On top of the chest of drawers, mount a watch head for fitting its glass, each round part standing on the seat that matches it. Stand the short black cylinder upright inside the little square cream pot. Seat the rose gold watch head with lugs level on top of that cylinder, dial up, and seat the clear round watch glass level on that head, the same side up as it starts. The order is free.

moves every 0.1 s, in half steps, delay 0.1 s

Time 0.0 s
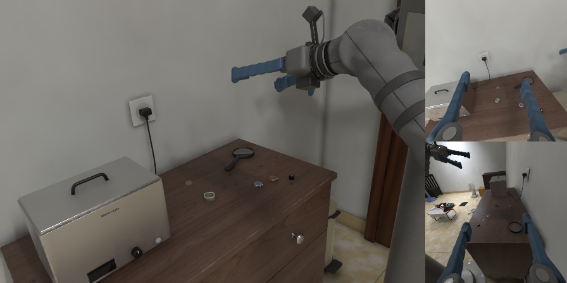C524 R567583542434528430426494567124e688591575 L523547438438533571578535552124e591570327

hold
Le502484490
Le504458476
Le508436466
Le508426462
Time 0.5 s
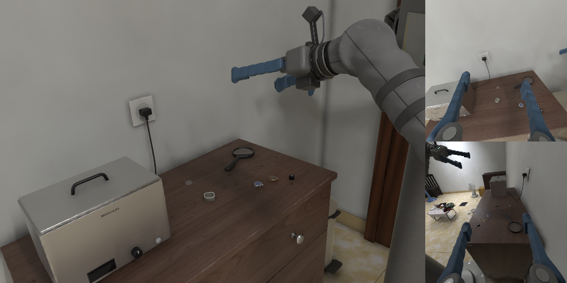C524 R567583542434528430426494567124e688591575 L523547438438533571578535552124e592568325

Le510424466
Le510428470
Le508432474
Le508436478
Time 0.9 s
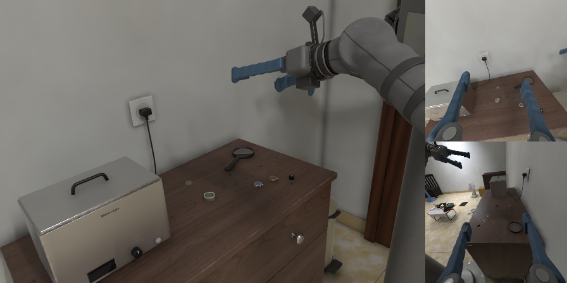C524 R567583542434528430426494567124e688591575 L523547438438533571578535552124e593556320

Le508440482
Le506444486
Le506450488
Le504454490
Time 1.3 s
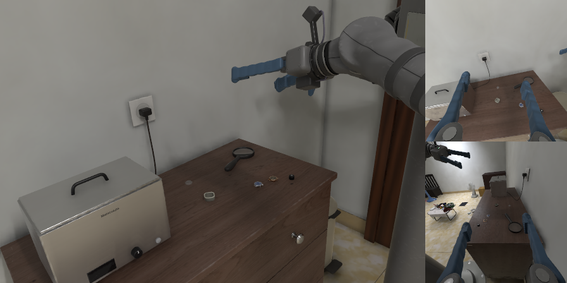C524 R567583542434528430426494567124e688591575 L523547438438533571578535552124e594546317

Le504458492
L504498506502504500460
L512496516502508500460e498480498
L528492538508520500460
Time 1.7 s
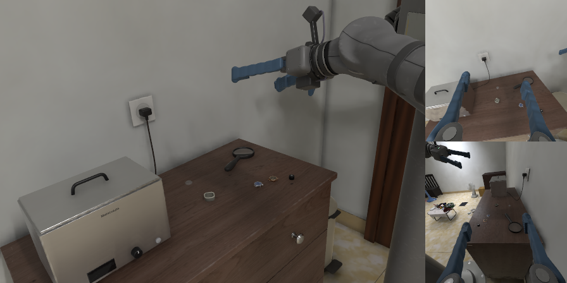C524 R567583542434528430426494567124e688591575 L523547438438533572578535551124e595539315

L548482568514534502460
L568472592522548504460
L582458604530554504460
L586448600536554504460
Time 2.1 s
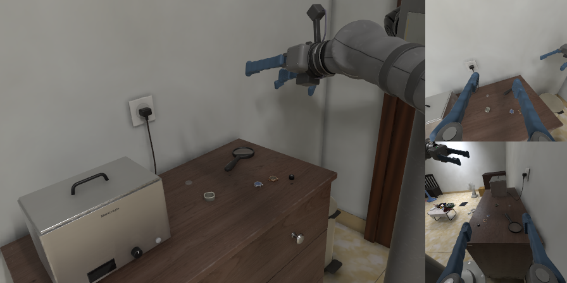C524 R567583542434528430426494567124e688591575 L531544449453526584587532538075e592539317

L578438584538548502479
L570432572540542500500
L562422564546538498500
L554408560554534494500e454598556
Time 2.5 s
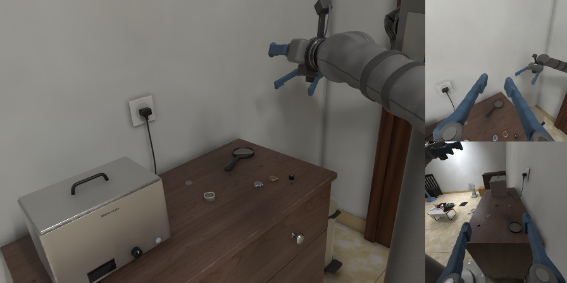C524 R567583542434528430426494567124e688591575 L544534463478507597594527520042e585542321

L536396552564528486500e454642580
L510388542570518478500
L468398534570504466500
L428422532564490456500
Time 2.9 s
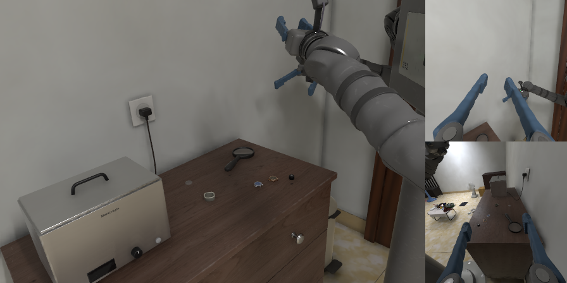C524 R567583542434528430426494567124e688591575 L549518472491475596598515513042e578559331

L398464534548480450500
L384510537530472446500
L384552541510468448500
L392584544494468450500
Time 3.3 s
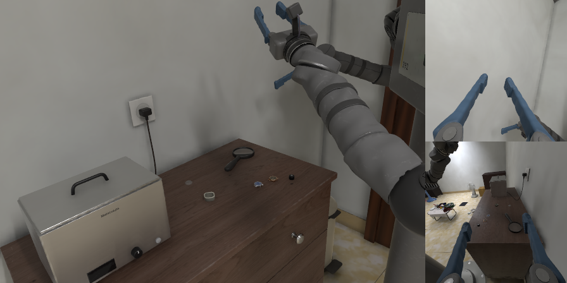C524 R567583542434528430426494567124e688591575 L534512478472456585596484523042e570568344

L406608544482470454500
L420622542472472458500
L438632540466476462500
L452638536460480464500
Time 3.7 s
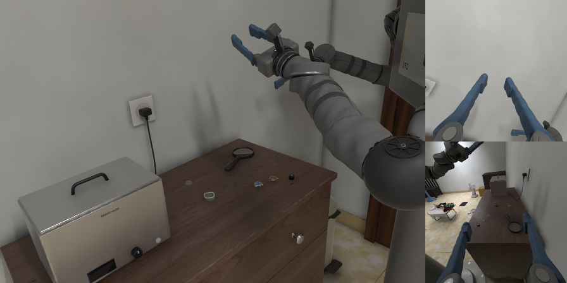C524 R567583542434528430426494567124e688591575 L519528485449472582584464540042e562560349

L466644532458484466500
L478646528454488468500
L488648524452492470500
L500648518450496472500
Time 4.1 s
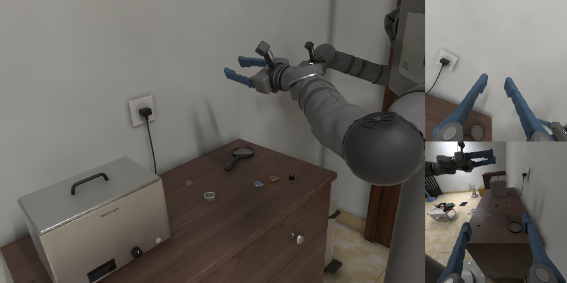C524 R567583542434528430426494567124e688591575 L513551490440501580573460556042e556553354

L512648512448498474500
L520648506446500476500
L530646500444504476500
L536644494444508476500
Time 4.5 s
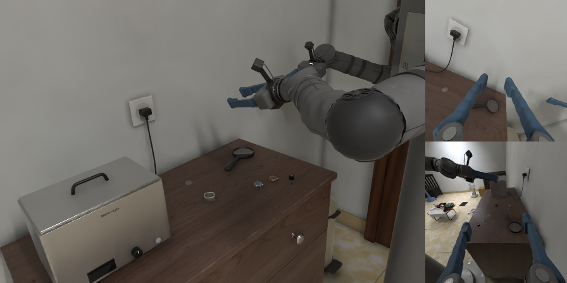C524 R567583542434528430426494567124e688591575 L515575492441531574567468567042e552546360

L544642486442512476500e472434552
L552638478442514478500e474434558
L558634470440518478500
L562630464440520478500
